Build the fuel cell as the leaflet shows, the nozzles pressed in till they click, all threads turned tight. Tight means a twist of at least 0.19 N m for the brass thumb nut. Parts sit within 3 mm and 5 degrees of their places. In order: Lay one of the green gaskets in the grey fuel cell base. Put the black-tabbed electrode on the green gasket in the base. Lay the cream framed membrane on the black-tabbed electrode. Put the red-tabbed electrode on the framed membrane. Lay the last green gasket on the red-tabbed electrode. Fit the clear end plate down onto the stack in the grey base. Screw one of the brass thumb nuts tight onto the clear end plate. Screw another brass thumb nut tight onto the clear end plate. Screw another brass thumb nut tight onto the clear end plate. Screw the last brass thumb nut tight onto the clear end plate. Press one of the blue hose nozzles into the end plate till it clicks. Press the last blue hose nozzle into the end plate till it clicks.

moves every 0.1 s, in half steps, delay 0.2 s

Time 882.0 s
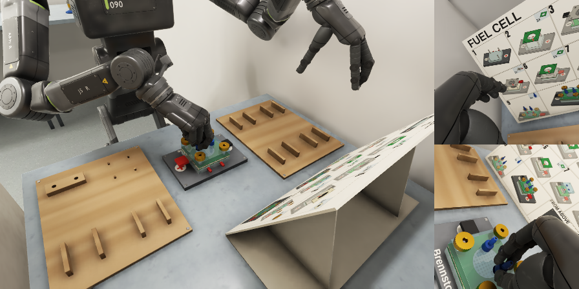C540 R489595368512599501596488473004t515536624i525554626m506556625r490543556l478542551e386576381 L558551373500600500420500560096t515512623i521394624m504394625r487393622l472395602e538543456

R496518499502456501500
R497518501501458503500
R497518501501456503500t502521491m500487494
R496516502501456503500
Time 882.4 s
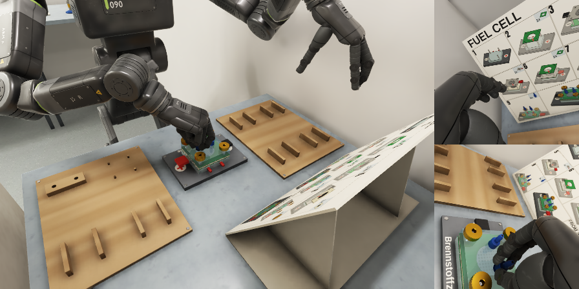C540 R488596367512599505599488503003t515537623i526553625m506557625r490543556l478542551e385571377 L558551373500600500420500560096t515512623i521394624m504394625r487393622l472395602e538543456

R496516502501456503500
R498516503501458503500
R497516505501460503500
R495514504499472502500
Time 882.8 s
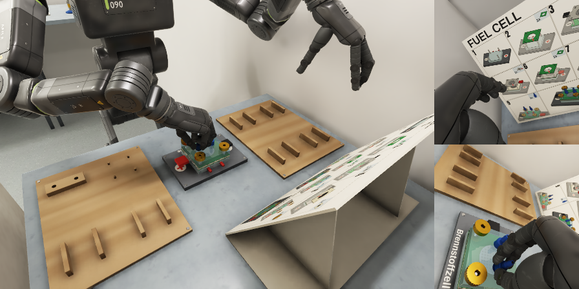C540 R488596367509599508594489531003t516537623i526553625m507557625r490543556l478542551e389567373 L558552373500600500420500560096t515512623i521394624m504394625r487393622l472395602e538543456

R495512504
R495510504501496503500
hold
hold
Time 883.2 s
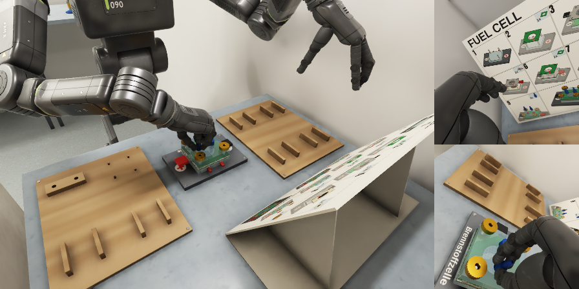C540 R489596367508599509589489545003t516537623i526553625m507558625r490543556l478542551e392565372 L558552373500600500420500560096t515512623i521394624m504394625r487393622l472395602e538543456

R497502505
R498496503
R498496503
R498496503
hold
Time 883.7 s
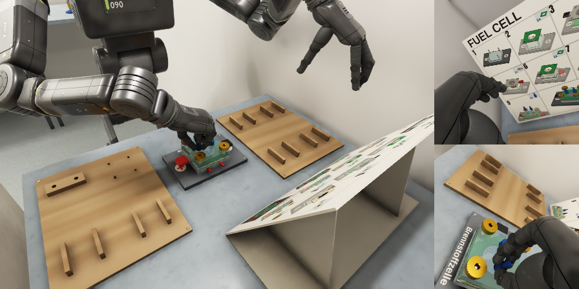C540 R489596367507599509589489545004t516537623i526553625m507558625r490543556l478542551e393565372 L558552373500600500420500560096t515512623i521394624m504394625r487393622l472395602e538543456

hold
Rt501511497i497494498m499492497
Rt500501500i500500501m500499500
R498496503t500499500i500501500m500501500
Rt500499499i500501499m500502499
Rt500498500i500502499m500502500
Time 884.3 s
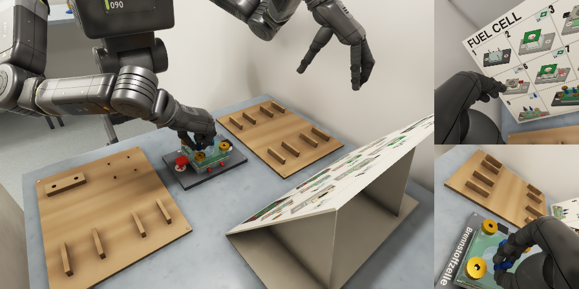C540 R489596367507599509589490545005t515536624i526554626m507558626r490543556l478542551e393565372 L558551373500600500420500560096t515512623i521394624m504394625r487393622l472395602e538543456

Rt500498500i500503500m500503500
Rt500494501i501510500m500506500r500500503l500499503
Ri499509500r500499504
Rt500497501i498506500m499502500r500498507l501498506
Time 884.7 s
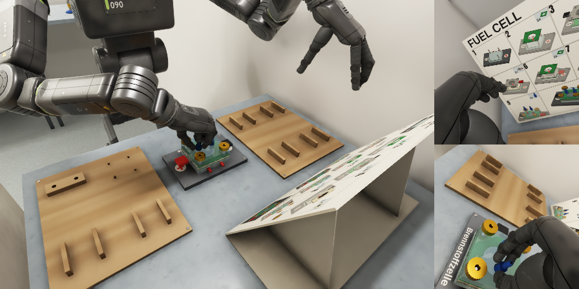C540 R489596367507599509589490545010t515534624i526557626m507561626r490543556l478542551e393565372 L558552373500600500420500560096t515512623i521394624m504394625r487393622l472395602e538543456

Rt500499500i498501500l500499503
Rr500500503l500500503
Ri499500500r500500502l500500502
Rr500500502
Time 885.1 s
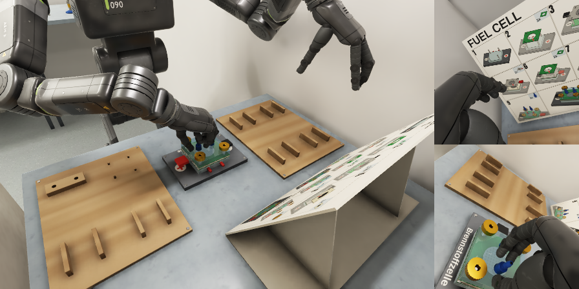C540 R489596367507599509588490545021t515529625i525565626m506565626r490541563l478540556e393565372 L558552373500600500420500560096t515512623i521394624m504394625r487393622l472395602e538543456

hold
Rr500500502l501500501
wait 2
R497476501t500499500i500501500m500501500l500499501
R497454501
R497440501500508500500t500499500
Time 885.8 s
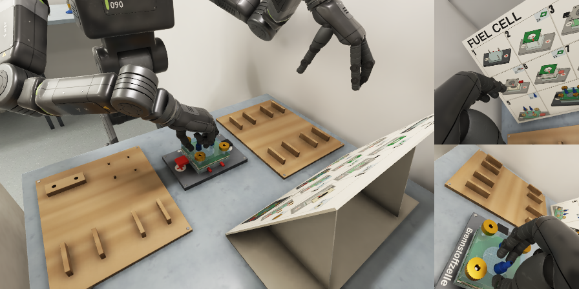C540 R489596367507599509588490545021t515529624i524565626m506565626r490541566l479540559e393565372 L558552373500600500420500560096t515512623i521394624m504394625r487393622l472395602e538543456

R496442502499516502500
R496454502499526502500
R496468499498532503500
R496480499499536504500
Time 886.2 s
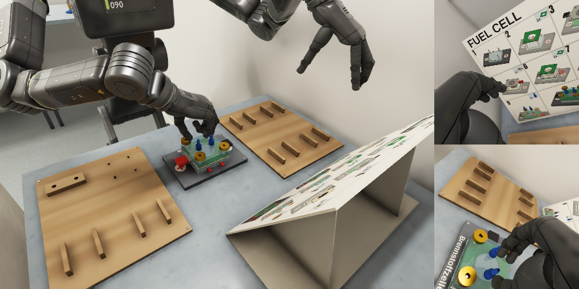C540 R488586367507599508591490541023t515528624i524566626m506566626r490541566l479539560e393562370 L558552373500600500420500560096t515512623i521394624m504394625r487393622l472395602e538543456

R496482499499538504500
R494484501498538503500
R494486501498536503500
R494488501498536503500
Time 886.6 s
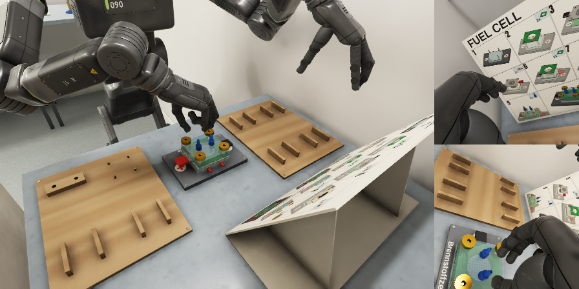C540 R488581367506600506598493518023t515528624i524566626m506566626r490541566l479539560e390561369 L558552373500600500420500560096t515512623i521394624m504394625r487393622l472395602e538543456

R496486499499538504500
R496486499499538504500
R496486499499538502500
R496486499498538503500
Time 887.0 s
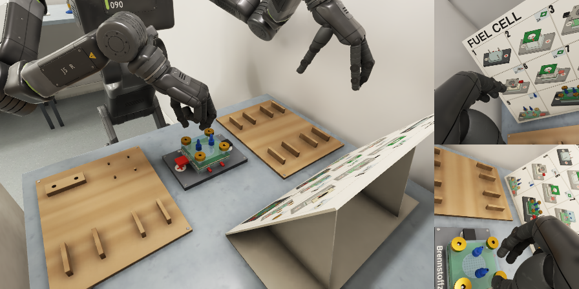C540 R487579366505600503600496492023t515528624i524566626m506566626r490541566l479539560e389562369 L558552373500600500420500560096t515512623i521394624m504394625r487393622l472395602e538543456

R496486499498538503500
R496484499498538503500
R494486501499536504500
R494486501499536504500
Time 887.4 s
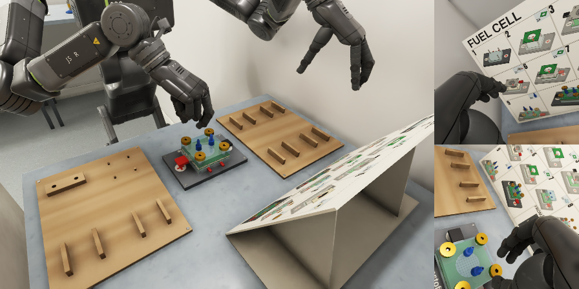C540 R486576366503600501594497466023t515528624i524566626m506566626r490541566l479539560e391562370 L558552373500600500420500560096t515512623i521394624m504394625r487393622l472395602e538543456

R496488499498534503500
R497490501499522502500
hold
hold
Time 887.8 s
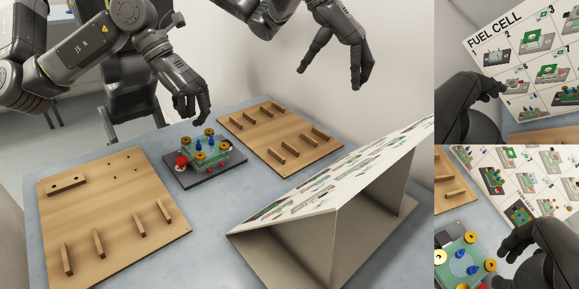C540 R485574365501600500583499444023t515528624i524566626m506566626r490541566l479539560e395562371 L558552373500600500420500560096t515512623i521394624m504394625r487393622l472395602e538543456

hold
hold
hold
hold
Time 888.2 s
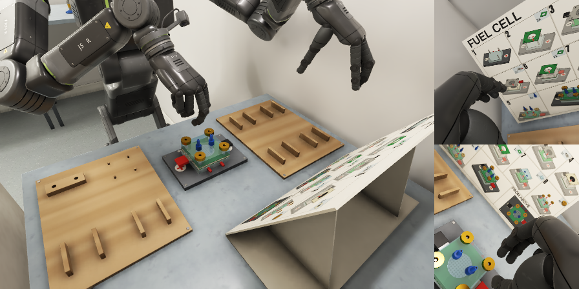C540 R485574365501600500580499441023t515528624i524566626m506566626r490541566l479539560e396562371 L558552373500600500420500560096t515512623i521394624m504394625r487393622l472395602e538543456

hold
hold
hold
hold
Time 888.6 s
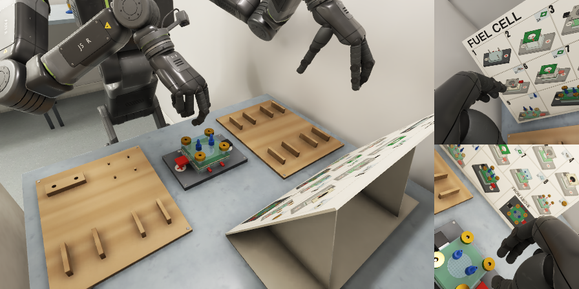C540 R485574365501600500581499441023t515528624i524566626m506566626r490541566l479539560e396562371 L558552373500600500420500560096t515512623i521394624m504394625r487393622l472395602e538543456

hold
hold
hold
hold
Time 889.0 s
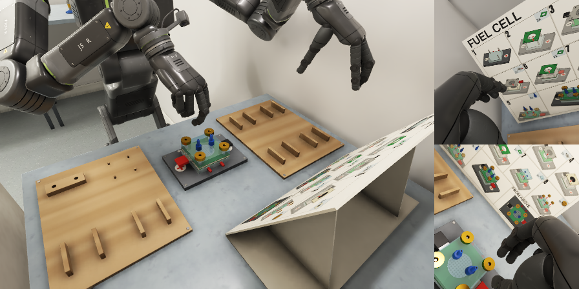C540 R485574365501600500581499441023t515528624i524566626m506566626r490541566l479539560e396562371 L558552373500600500420500560096t515512623i521394624m504394625r487393622l472395602e538543456

done
